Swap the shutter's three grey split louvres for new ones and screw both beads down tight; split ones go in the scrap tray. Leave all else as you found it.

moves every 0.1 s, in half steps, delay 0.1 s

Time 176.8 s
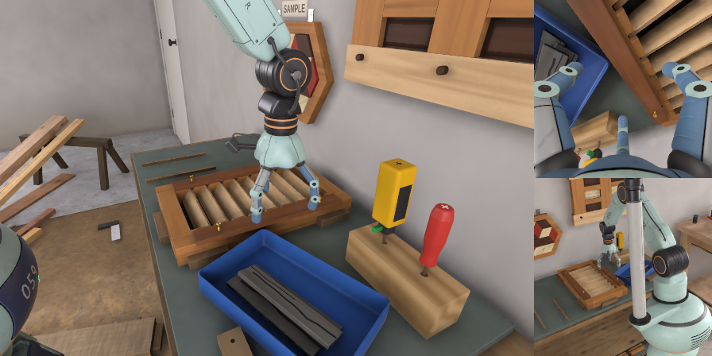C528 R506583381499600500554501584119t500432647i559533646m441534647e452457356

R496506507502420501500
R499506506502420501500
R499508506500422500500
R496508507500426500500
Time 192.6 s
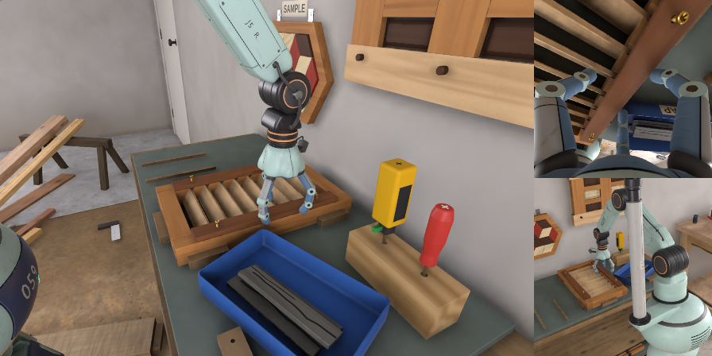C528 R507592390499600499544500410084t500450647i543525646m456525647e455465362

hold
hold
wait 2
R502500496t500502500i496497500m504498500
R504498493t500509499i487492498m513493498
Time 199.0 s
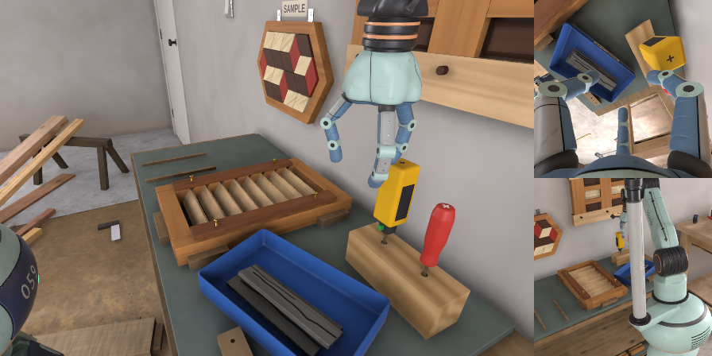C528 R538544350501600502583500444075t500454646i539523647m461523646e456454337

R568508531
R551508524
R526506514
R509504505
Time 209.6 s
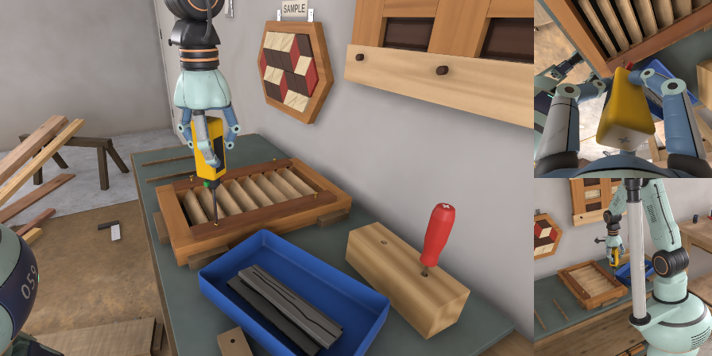C528 R474555376501600500584500446039t500475645i527501643m485527643e421430345

Rt501524488i459511482m512453481
Rt501524488
Rt501524488
Rt502524488i459510482m513454481
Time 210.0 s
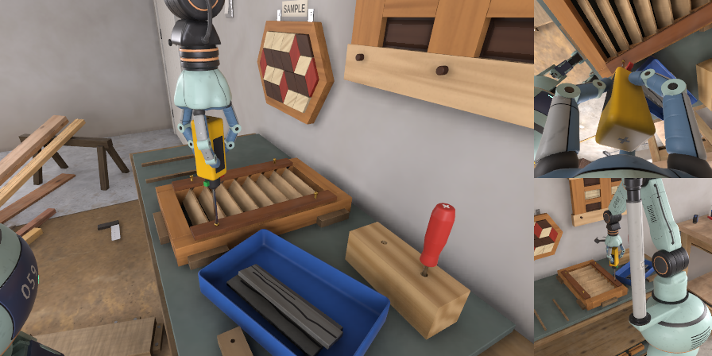C528 R474555376501600500584499446039t500475645i526502644m484527643e421430345

R498510499t502524488
R498512499t502524488
Rt502524488i459509481
Rt502524488
Rt502524488i458509481
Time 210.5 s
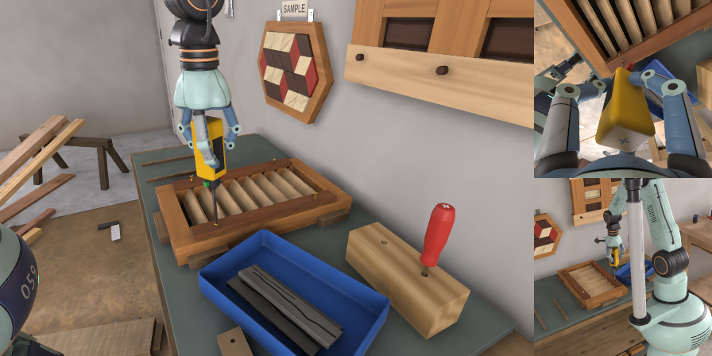C528 R474555376501600500584499446039t500475645i526503644m483527643e421430345

Rt502523488
R498510499t502523488
R498506499501500503500t502523489
R498502499501492503500t502523488
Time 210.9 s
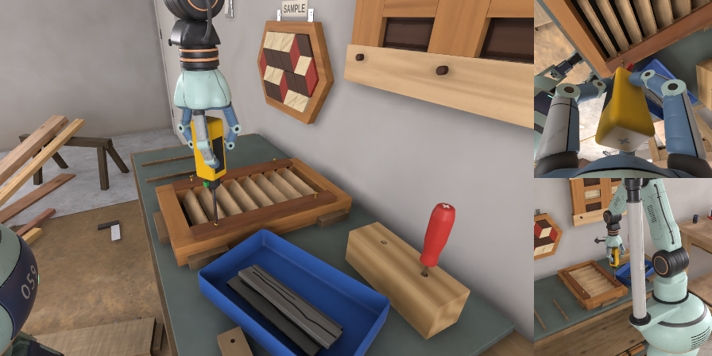C528 R474555376501600500584499446039t500475645i526503644m483526644e421430345

R496500498502478501500t502523488i458508480
R496500498502464501500t502524488
R496498495502454501500t502523488i460506480
R496496495502452501500t502523488i463504481
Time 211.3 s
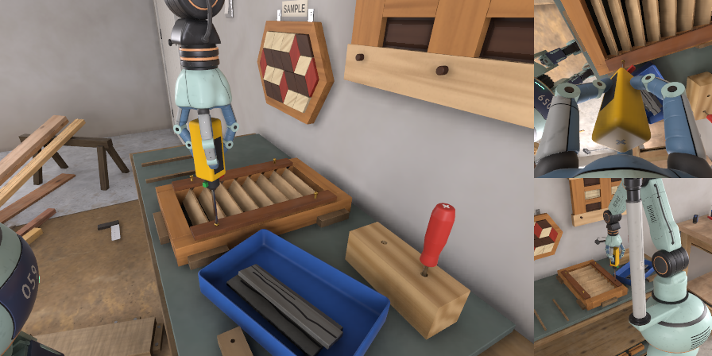C528 R474555376501600500594499467038t500475645i520509644m474521645e421430345

R496496495501452503500t502524488i466503483
R497494496503454504500t502524488i470502484
R497494496504458502500t502523488i475500486m533468477
R497494496502462501500t502524488i481496489m537472478
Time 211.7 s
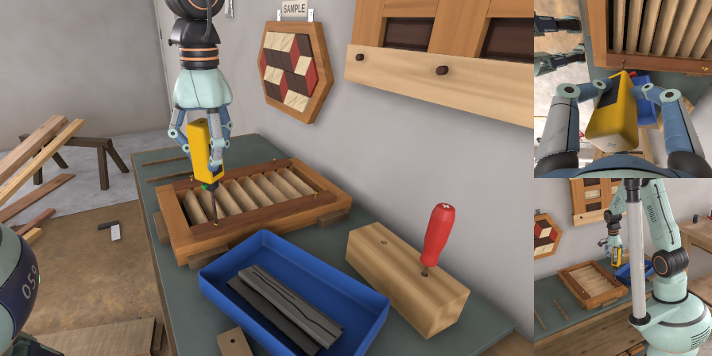C528 R474554376500600501600500505039t500475645i508517641m462510647e421430345

R498492499500478500500t502524488i487492492m540476478
R498492499t501523488i491490494m543480478
Rt501522488i493488494m544482478
Rt501522489i494487494m545483478
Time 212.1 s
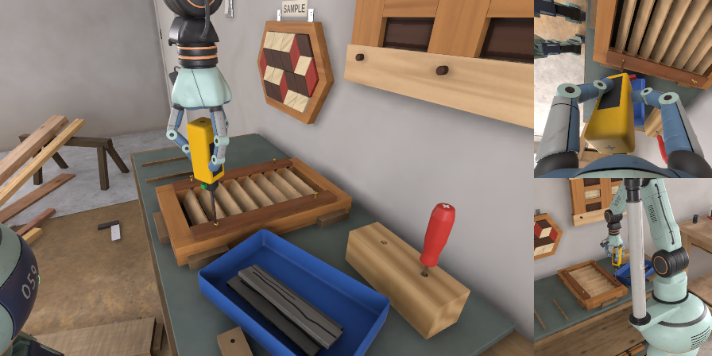C528 R474554376500600501598499519040t500476644i504519640m459508646e420429344

Rt501522489i493486494m545483478
R500492500499500502500i493485493m545483477
R500484500i491484492m545481475
R500472500i489484491m545479474
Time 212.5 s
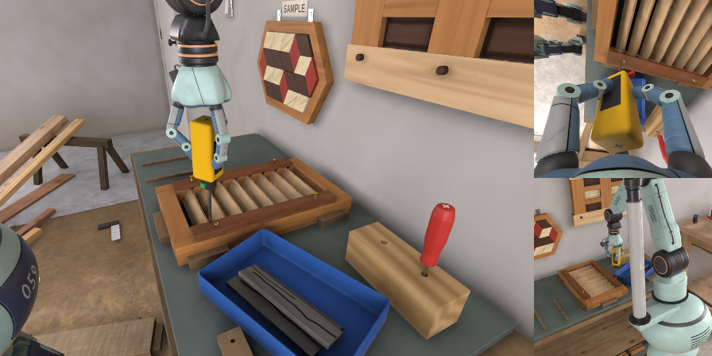C528 R474553376500600501598500519039t500476644i510517643m464514647e420429344

R498464504i486484489
R489474519
R481490542
R471496564
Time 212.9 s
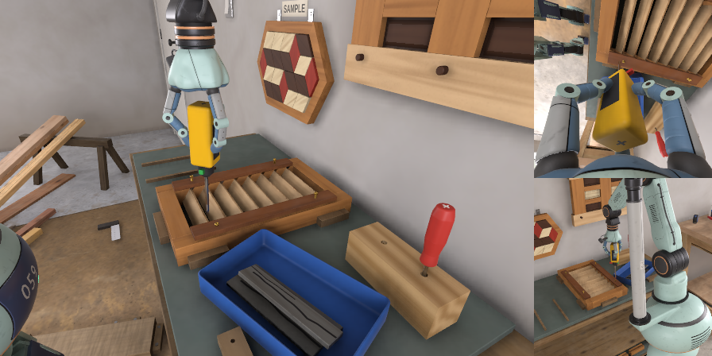C528 R472547379500600501598500519038t500475645i514514644m468516647e417427343

R465496576
R461496583
R460496585
R459496587
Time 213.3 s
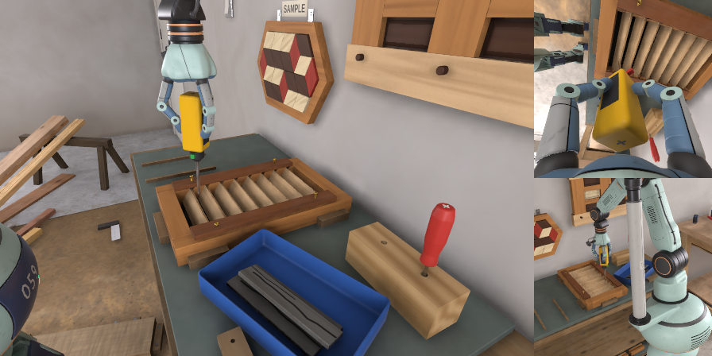C528 R464547395500600500598500519038t500475645i515514644m469517647e416428348

R459494587t499524488i482486488m540476474
R460494585
R462498582
R470504566t499524488i483486489m540476474
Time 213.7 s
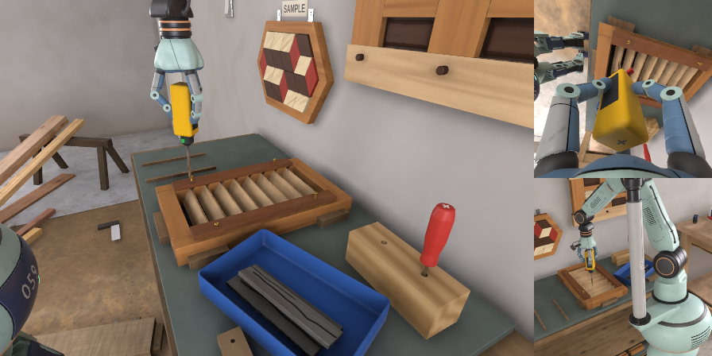C528 R455546414500600500598500519038t500474645i515514644m470517646e415431356

R478508547
R490506522t499524488m540476473
R497500505t499524488
Rt499524488i482487489
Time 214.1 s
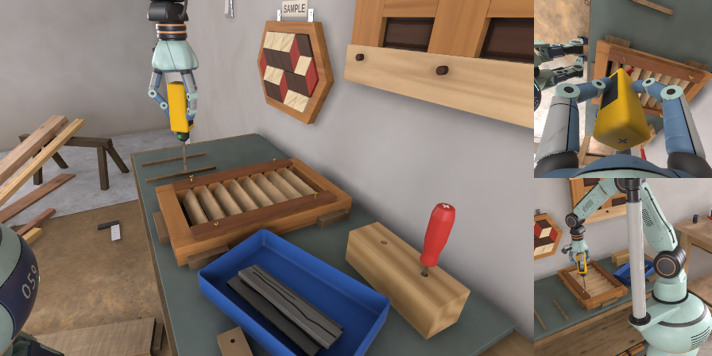C528 R451548423499600500598501519038t500474645i517512644m472518646e415433362

Rt499525488
Rt499525488
Rt499525488i481489490
Rt499525488m537473474
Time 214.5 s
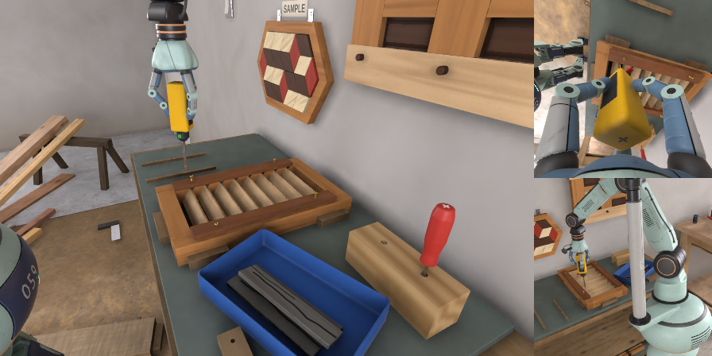C528 R451548423499600501598501519038t500474645i519511644m474519646e415433362

Rt499525488
R500498500501500498500t499525487m536473474
R500502504506500494500t499525488i480490490m535473475
R501504507509500491500t499525488
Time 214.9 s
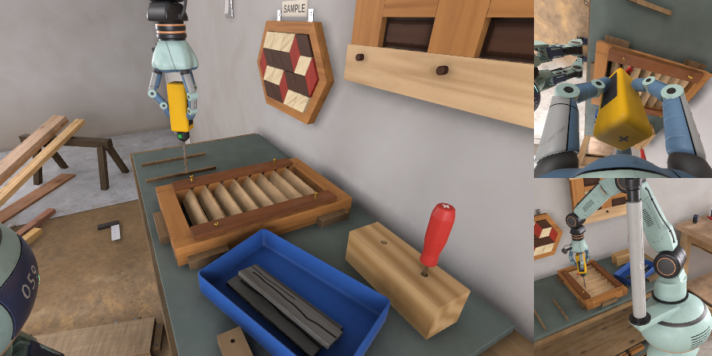C528 R451548423500600502598499519038t500473645i519511645m474519646e414433362

Rt499525488
Rt499526487i481491490
R500498500t499525487
Rt499525488
Rt499525488m534473475
Rt499526488i481491491m534472475
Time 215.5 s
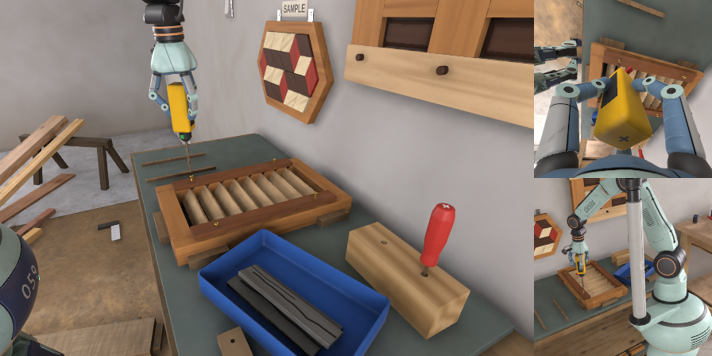C528 R451548424503600505598496519038t500473645i519511645m474519646e414432361

Rt499525488i481492491
Rt498525488
Rt498525487i482492491m534473476
R500504500t498526487m533473476
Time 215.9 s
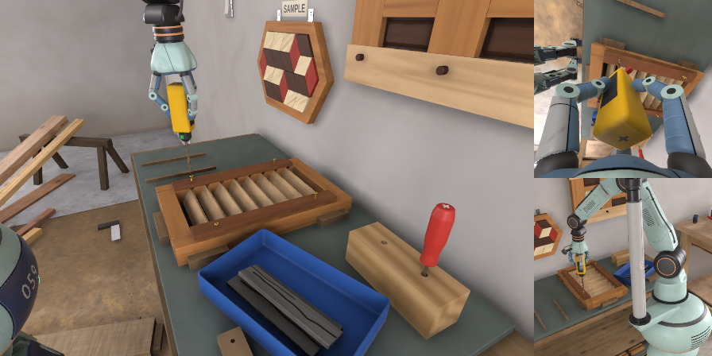C528 R451548424503600505598496519038t500473646i519512645m473518646e414432361

R500510500503500499500t498526487
R500512500t498526488
R500510500t498525488i483492492m533472476
R500512500t498525488
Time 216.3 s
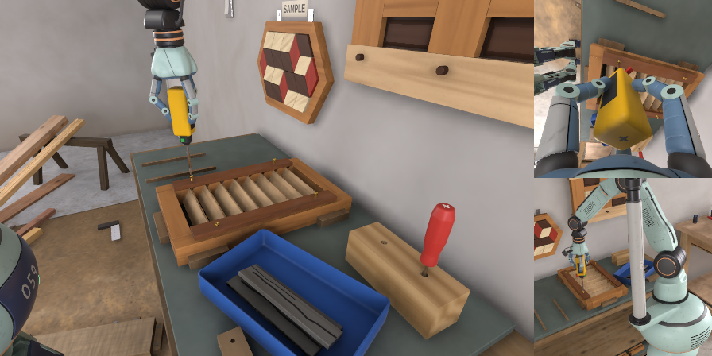C528 R451551424504600506598495519038t500473646i519512645m473518646e414433362

R500514500t498525488i483493492
R500516500t498525488m532473477
R500520500t498525488
R500522500i475484482m533478481
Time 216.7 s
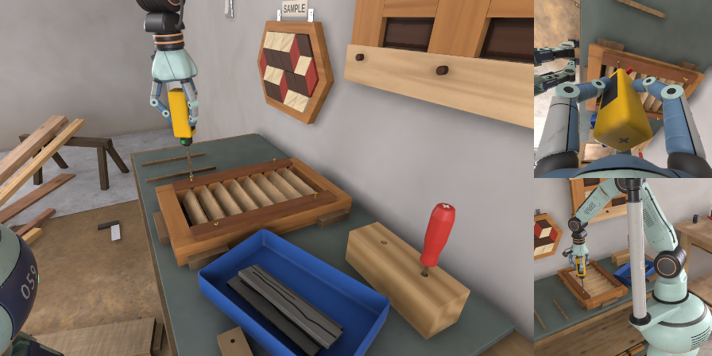C528 R451552424504600507598495519038t500474645i518512644m473518645e415433363

R500522500
R500522500
R500522500
R500522500
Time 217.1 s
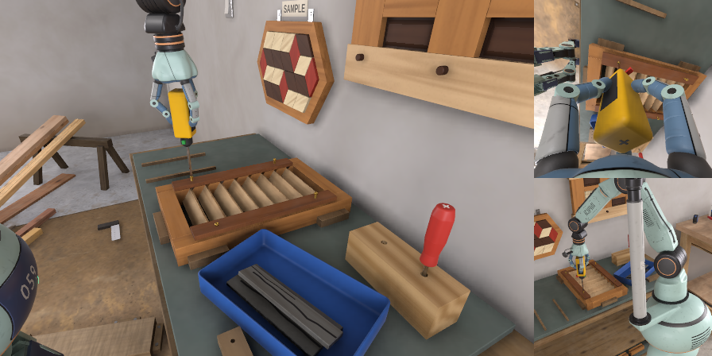C528 R451552424504600506598495519037t500474645i518511643m474519645e415434363

R500522500
R500524500
hold
R501524498
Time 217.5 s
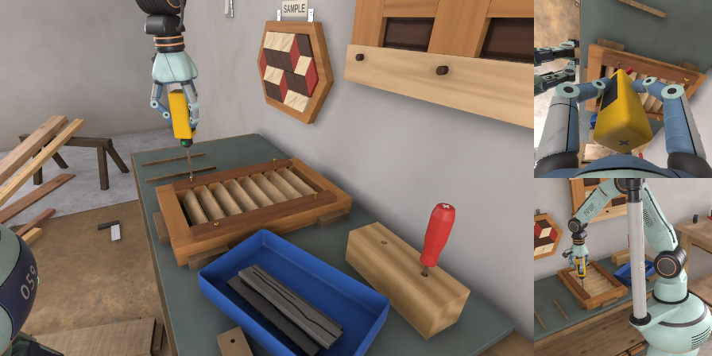C528 R451553424504600506598495519037t500474645i518511643m474520645e415434363

hold
R500524500
hold
R500524500
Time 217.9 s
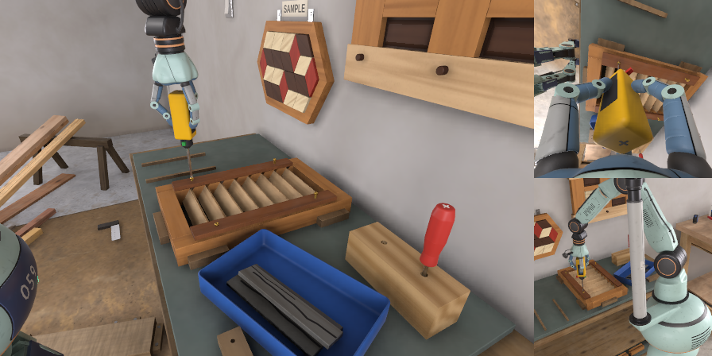C528 R451553424504600506598495519037t500474645i518512643m474520645e415434364

R500524500
R500524500
R500524500
hold
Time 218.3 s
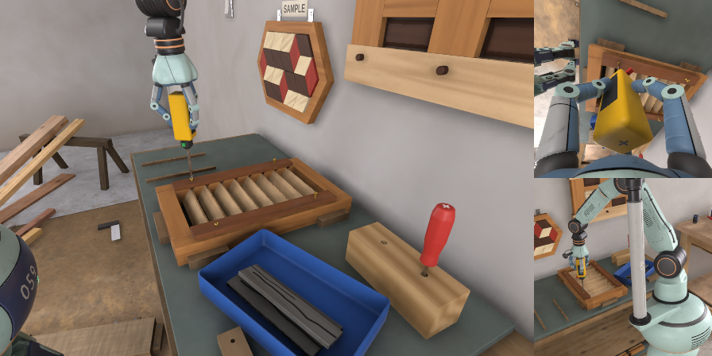C528 R451554424504600506598495519037t500474645i518512643m474520645e415434364

hold
hold
hold
hold
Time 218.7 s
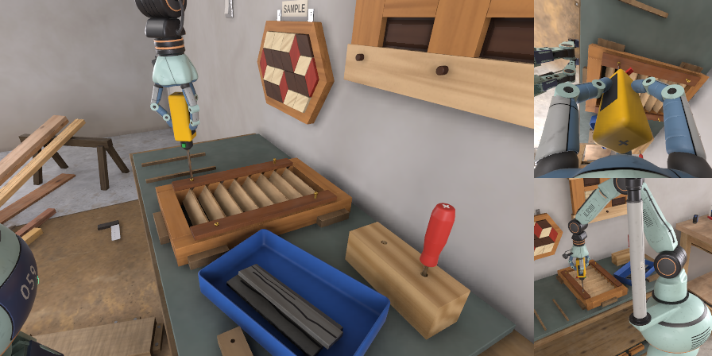C528 R451554424504600506598495519037t500474645i518512643m474520645e415434364

hold
hold
hold
R501516503500502500500
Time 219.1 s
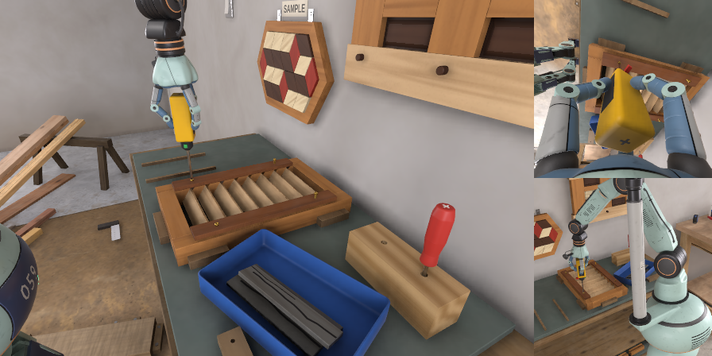C528 R451555424504600506598495520037t500474645i523506643m482525644e416435364

hold
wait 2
R502516501
hold
hold
